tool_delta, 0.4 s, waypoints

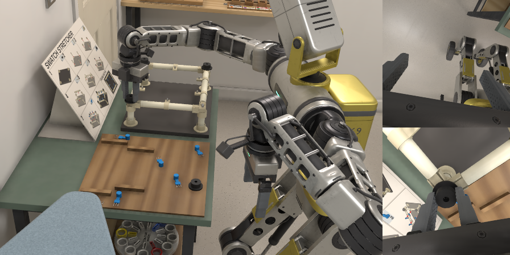R -159 798 1451, 0 100 0, 88 0 -48, 28. L 175 697 850, 0 100 0, -11 0 99, 110. Base. Camera 920, 3 53 85, 100 -5 0

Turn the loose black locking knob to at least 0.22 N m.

R500500500500500503515 L500500500
